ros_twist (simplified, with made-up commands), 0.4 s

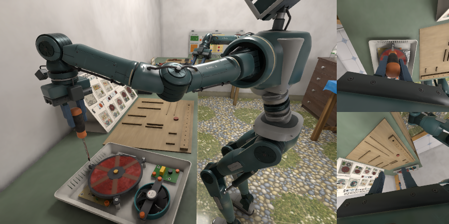R 444 -56 1022, -11 71 -70, -99 -15 -1, 46. L 333 725 1014, 0 0 -100, 17 -99 0, 29. Base. Camera -173 859 1275, 61 -64 -47, -73 -68 -1

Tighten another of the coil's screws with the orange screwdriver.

right_twist: {linear: {x: 0.000, y: 0.000, z: 0.000}, angular: {x: 0.00, y: 0.00, z: 0.00}}
right_gripper: {position: 0.046}
left_twist: {linear: {x: 0.004, y: 0.000, z: -0.025}, angular: {x: 0.00, y: 0.00, z: 0.01}}
left_gripper: {position: 0.016}
cmd_vel: {linear: {x: 0.000, y: 0.000}, angular: {z: 0.000}}
